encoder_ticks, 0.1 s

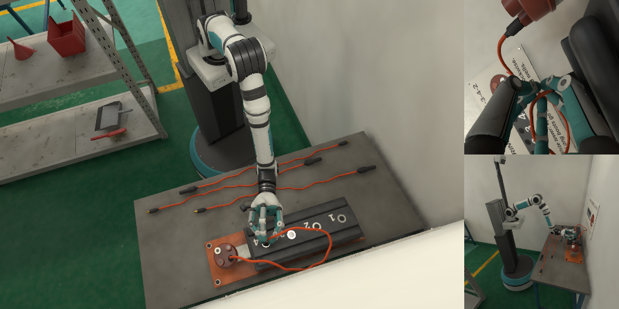R joints 11 61 99 -155 78 78, 760 -242 971, 81 -58 11, 59 81 -7, 16, tips 0 -14 144, 14 -9 145, 10 14 145, -9 14 145, -15 -7 145. Torso joints 704. Base. Camera 853 -335 1828, -42 16 -89, 52 85 -9
2175,2740,3172,281,2936,2931,16,0,-14,144,14,-9,145,10,14,145,-9,14,145,-15,-7,145,704,0,0,2048

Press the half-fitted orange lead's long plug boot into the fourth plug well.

2175,2740,3171,282,2934,2932,30,0,-23,147,23,-7,147,13,18,147,-13,19,147,-23,-7,146,704,0,0,2048
